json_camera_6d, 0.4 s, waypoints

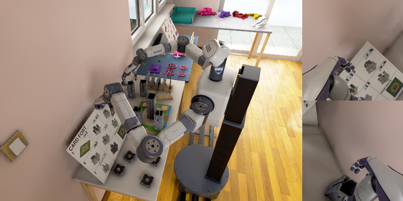R -162 -159 1541, 2 76 65, -95 21 -22, 68, tips 15 5 124, 24 88 125, 6 89 125, -10 40 66, -21 39 60. L -252 54 1111, 2 76 65, 83 35 -43, 74, tips 15 -3 124, 24 -91 126, 7 -91 125, -10 -40 66, -21 -39 59. Base. Camera 1060, -2 -76 -65
{"right": {"position": [-0.162, -0.159, 1.541], "rotation": [0.305, 0.617, -0.726, -0.952, 0.213, -0.219], "gripper": 0.068, "thumb": [0.015, 0.005, 0.124], "index": [0.024, 0.088, 0.125], "middle": [0.006, 0.089, 0.125], "ring": [-0.010, 0.040, 0.066], "little": [-0.021, 0.039, 0.060]}, "left": {"position": [-0.252, 0.054, 1.111], "rotation": [0.558, -0.550, 0.621, 0.830, 0.355, -0.431], "gripper": 0.074, "thumb": [0.015, -0.003, 0.124], "index": [0.024, -0.091, 0.126], "middle": [0.007, -0.091, 0.125], "ring": [-0.010, -0.040, 0.066], "little": [-0.021, -0.039, 0.059]}, "base": [0.000, 0.000, 0.000]}

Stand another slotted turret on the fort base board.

{"right": {"position": [-0.167, -0.166, 1.552], "rotation": [0.287, 0.624, -0.727, -0.958, 0.201, -0.206], "gripper": 0.068, "thumb": [0.015, 0.004, 0.124], "index": [0.024, 0.088, 0.125], "middle": [0.006, 0.088, 0.125], "ring": [-0.010, 0.040, 0.066], "little": [-0.021, 0.039, 0.060]}, "left": {"position": [-0.252, 0.054, 1.112], "rotation": [0.548, -0.553, 0.627, 0.836, 0.346, -0.426], "gripper": 0.074, "thumb": [0.015, -0.002, 0.124], "index": [0.023, -0.091, 0.126], "middle": [0.007, -0.091, 0.125], "ring": [-0.010, -0.040, 0.066], "little": [-0.021, -0.039, 0.059]}, "base": [0.000, 0.000, 0.000]}
